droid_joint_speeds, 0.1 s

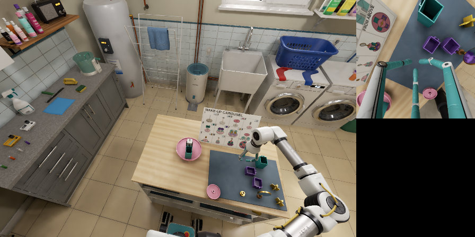R joints 84 59 -86 83 -93 88 22, 555 -350 146, -2 -1 -100, -100 -2 2, 24, tips 0 -18 200, 16 9 200, -16 9 199. Torso joints 452. Base. Camera 55 4 1112, 61 12 -78, 19 -98 -1

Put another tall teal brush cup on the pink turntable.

[-0.06, 0.18, 0.05, -0.39, 0.01, -0.04, -0.58, 0.86, 0.000, 0.000, 0.000, 0.000, 0.000, 0.000, 0.000, 0.000, 0.000, 0.000, 0.000, 0.000, 0.00]
